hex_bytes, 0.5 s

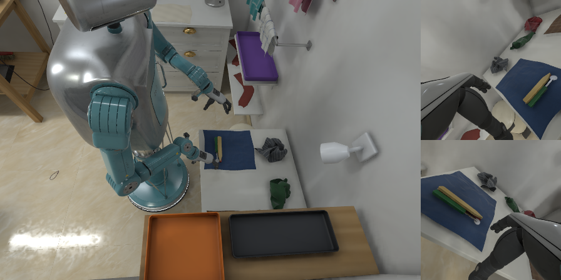R 48 1032 463, 0 100 0, 99 0 -13, 96, tips 15 -12 123, 21 103 125, 4 106 125. L 99 886 705, 0 100 0, -99 0 11, 96, tips 15 12 123, 21 -106 124, 4 -106 125. Base. Camera 1079, 7 86 51, 100 -8 0

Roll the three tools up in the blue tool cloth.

8478568237DA8017512CF7FF8A980F7FC75A80E80174A801883875A388257FE7582D180275980C7FF8B080D8008B07FF800800800
